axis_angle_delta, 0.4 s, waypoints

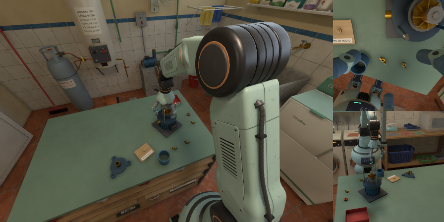R 499 17 1076, 0 -1 -100, -13 -99 0, 85, tips 0 -51 147, 44 25 146, -44 25 146. Base. Camera 44 182 1573, 66 -25 -71, -35 -94 0

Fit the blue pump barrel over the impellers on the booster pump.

position: -9.3 4.1 -3.6; rotation: 0.00 0.01 1.00 47.7; gripper: 8.7; thumb: 0.0 0.0 0.0; index: 0.0 0.0 0.0; middle: 0.0 0.0 0.0
